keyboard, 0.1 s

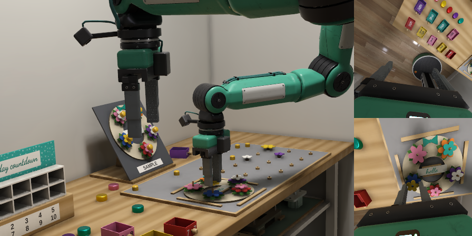R 74 419 1389, 0 100 0, 56 0 83, 32. L -60 173 911, 0 100 0, 19 0 98, 110. Base. Camera 483, -1 18 98, 100 4 0

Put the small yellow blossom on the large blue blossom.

R> f1 w1 x4
